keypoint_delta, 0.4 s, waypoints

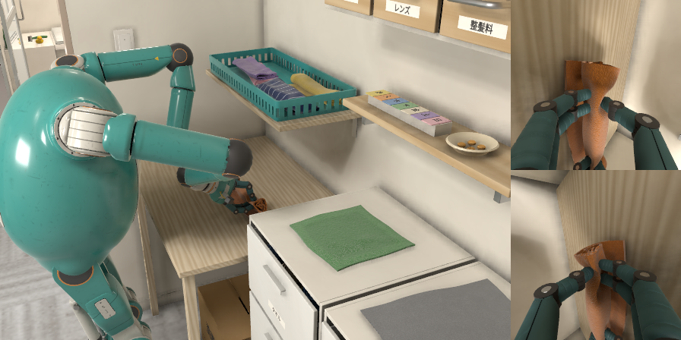R -36 814 1459, 73 59 34, -54 81 -23, 6, tips 0 -11 144, 12 12 145, -12 12 145. L -98 815 1599, 75 59 28, 55 -80 23, 11, tips 0 14 144, 12 -14 145, -12 -14 145. Base. Camera 868, -1 43 90, 100 3 0

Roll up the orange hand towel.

R498504499501497501509487505t500512495i500491497m500490497 L498503500497500500510484505t500487494i500510496m500509497 B500500500
